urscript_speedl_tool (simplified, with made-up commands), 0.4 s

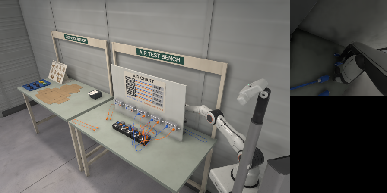R 195 1211 1661, -8 91 40, -98 -1 -18, 16, tips 24 41 155, 24 94 157, 9 62 106, -14 57 94, -30 56 84. Base. Camera 2063, -1 46 89, 100 2 0

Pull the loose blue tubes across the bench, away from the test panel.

speedl(in_tool([0.000, 0.000, 0.000, 0.00, 0.00, 0.00]), a=5)
rq_move(237)
set_thumb([0.000, 0.009, -0.002])
set_index([0.001, -0.012, -0.001])
set_middle([0.000, 0.000, 0.000])
set_ring([0.000, 0.000, 0.000])
set_little([0.000, 0.000, 0.000])
set_base([0.000, 0.000, 0.000])
